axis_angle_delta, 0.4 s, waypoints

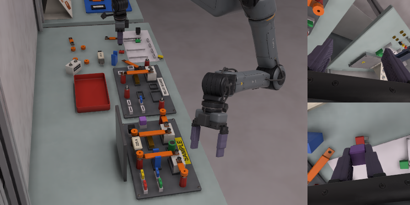R 193 -512 82, 0 0 -100, -44 -90 0, 27. L 363 505 237, 31 41 -86, -26 90 34, 94. Base. Camera 970 1166 1098, -41 -68 -61, -87 49 5

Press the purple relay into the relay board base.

right position: 2.6 14.3 0.0; rotation: 0.03 0.03 1.00 6.7; gripper: 0.1
left position: 0.0 0.0 0.0
base: 0.0 0.0 0.0
